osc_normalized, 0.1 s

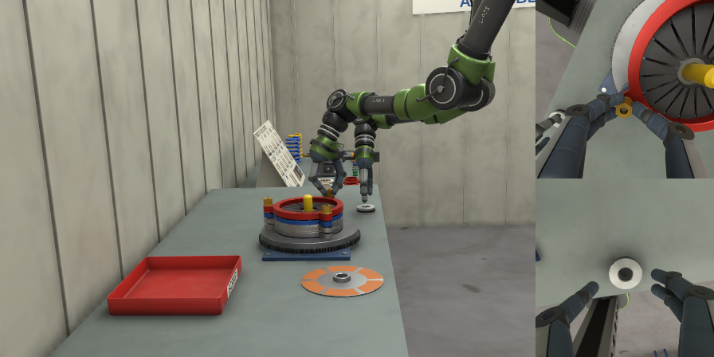R 419 -293 61, 0 0 -100, -9 -100 0, 72, tips 0 -45 146, 12 44 147, -12 44 147. L 524 -88 126, -6 -3 -100, 87 49 -7, 10, tips 0 16 144, 12 -8 146, -12 -15 146. Base. Camera 462 1613 519, 13 -97 -20, -99 -12 -6

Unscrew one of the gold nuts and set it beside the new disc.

[0.003, 0.001, 0.000, -0.005, 0.001, -0.083, -0.09, 0.000, 0.029, 0.003, 0.000, -0.023, 0.000, 0.000, -0.023, 0.000, 0.000, 0.000, 0.000, 0.000, 0.001, 0.035, 1.00, 0.000, 0.000, 0.000, 0.000, 0.000, 0.000, 0.000, 0.000, 0.000, 0.000, 0.000, 0.000]
